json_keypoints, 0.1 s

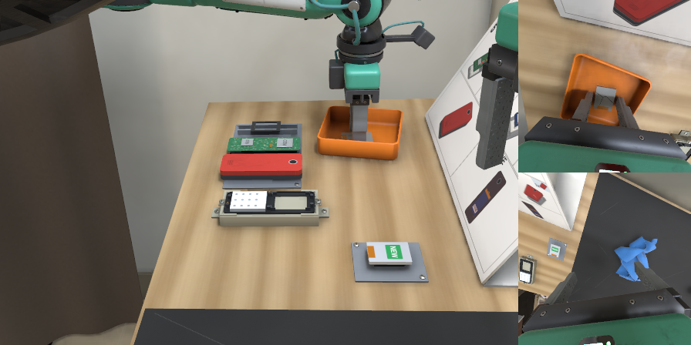R 561 -451 213, 0 0 -100, 0 -100 0, 110. L 727 6 17, 1 1 -100, -53 -85 -2, 45. Camera 213 -684 452, 38 77 -51, 88 -47 -5
{"right": {"points": [560.9, -450.8, 333.0, 560.6, -385.6, 213.2, 560.7, -515.6, 212.9]}, "left": {"points": [726.1, 4.6, 137.3, 709.9, -21.4, 16.8, 744.1, 33.7, 17.8]}}

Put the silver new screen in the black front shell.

{"right": {"points": [560.6, -450.5, 333.1, 560.5, -385.4, 213.2, 560.5, -515.4, 213.1]}, "left": {"points": [725.1, 5.1, 142.2, 707.8, -23.3, 21.7, 744.6, 36.1, 22.7]}}
